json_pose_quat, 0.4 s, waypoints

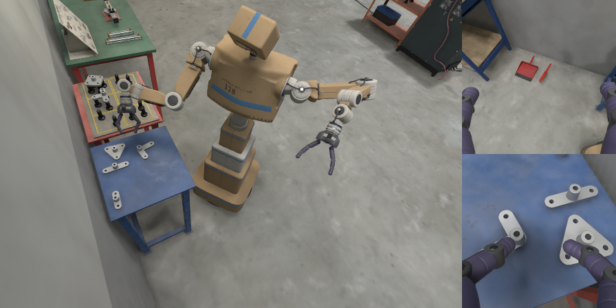R 471 -472 123, 58 38 -72, 54 -84 0, 51, tips 0 -34 146, 0 34 147. L 368 455 368, 78 -7 -63, -15 -99 -7, 126, tips 0 75 146, 0 -74 147. Base. Camera 1045 258 1171, -56 -14 -82, -41 90 12
{"right": {"position": [0.471, -0.472, 0.123], "rotation": [0.105, -0.889, -0.262, -0.360], "gripper": 0.051, "thumb": [0.000, -0.034, 0.146], "index": [0.000, 0.034, 0.147]}, "left": {"position": [0.368, 0.455, 0.368], "rotation": [0.000, 0.898, -0.086, 0.432], "gripper": 0.126, "thumb": [0.000, 0.075, 0.146], "index": [0.000, -0.074, 0.147]}, "base": [0.000, 0.000, 0.000]}

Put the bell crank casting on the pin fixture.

{"right": {"position": [0.474, -0.426, 0.076], "rotation": [0.136, -0.865, -0.338, -0.344], "thumb": [0.000, -0.033, 0.146]}, "left": {"rotation": [0.000, 0.897, -0.086, 0.433]}}
